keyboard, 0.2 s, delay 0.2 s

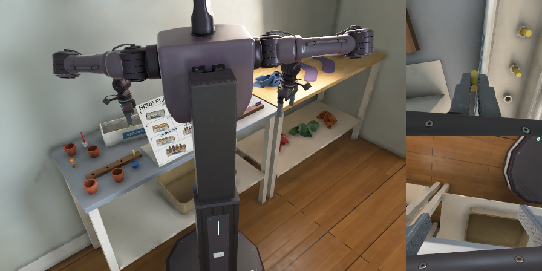R 352 787 1258, 0 100 0, -62 0 -79, 110. L -404 862 1309, 0 100 0, -40 0 92, 9. Base. Camera 985, -2 59 81, 100 4 0

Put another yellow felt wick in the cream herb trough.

L> d18 f18 w38 x3
